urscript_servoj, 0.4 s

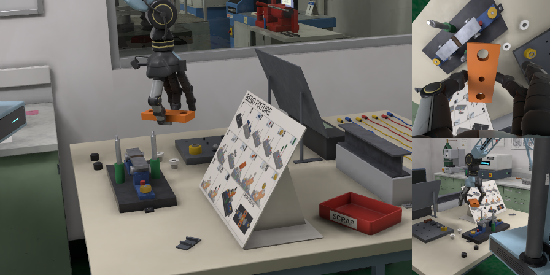R joints 13 24 24 109 -13 49 -54, 663 65 204, 1 0 -100, 31 95 0, 51, tips 0 -37 175, 30 94 176, 0 37 178, -30 94 176. Torso joints 473. Base. Camera 1009 -1709 642, -13 95 -27, 99 12 -4
servoj([0.2318, 0.4241, 0.4223, 1.9076, -0.2304, 0.8500, -0.9423])
rq_move(170)
set_thumb([0.000, -0.037, 0.175])
set_index([0.030, 0.094, 0.176])
set_middle([0.000, 0.037, 0.178])
set_ring([-0.030, 0.094, 0.176])
set_torso([0.473])
set_base([0.000, 0.000, 0.0000])

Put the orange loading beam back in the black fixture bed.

servoj([0.4285, 0.3168, 0.5466, 2.0648, -0.2261, 0.8159, -1.5055])
rq_move(195)
set_thumb([0.000, -0.001, 0.161])
set_index([0.030, 0.095, 0.176])
set_middle([0.000, -0.019, 0.151])
set_ring([-0.030, 0.094, 0.177])
set_base([0.000, 0.000, 0.0001])
